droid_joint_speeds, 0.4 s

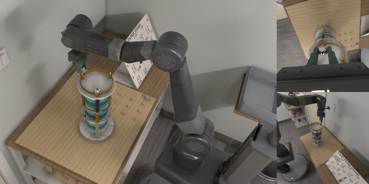R joints -13 35 59 0 86 -168, 623 65 1177, 0 0 -100, 2 -100 0, 26. Torso joints 515. Base. Camera 39 702 2066, 27 -58 -76, -83 -54 11

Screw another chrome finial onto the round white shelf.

[0.01, 0.04, 0.07, 0.00, -0.11, 0.32, 1.00, 0.000, 0.000, 0.000, 0.000]
